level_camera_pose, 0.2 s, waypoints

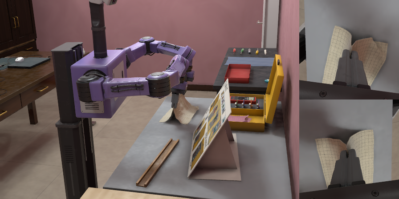R 94 666 1855, -13 99 4, -95 -14 27, 3. L 150 667 2059, -13 99 3, 96 13 -26, 3. Base. Camera 756, -1 32 95, 100 4 0
R523666714487599504405486527003 L538667765487599503596513474003 B500500500

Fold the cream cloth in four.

R517656715472596507408471526004 L531656766472596508592529475005
